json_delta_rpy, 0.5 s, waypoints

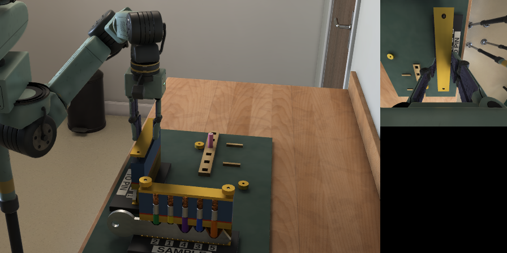R 528 -71 171, 0 0 -100, -99 15 0, 31. Base. Camera 616 -1220 744, 1 90 -44, 100 0 2

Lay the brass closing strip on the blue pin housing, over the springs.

{"arm": {"position": {"x": 0.0, "y": -0.1, "z": -11.0}, "grip": 0.18}, "base": {"forward": -0.1, "left": 0.1, "turn_left": 0.0}}
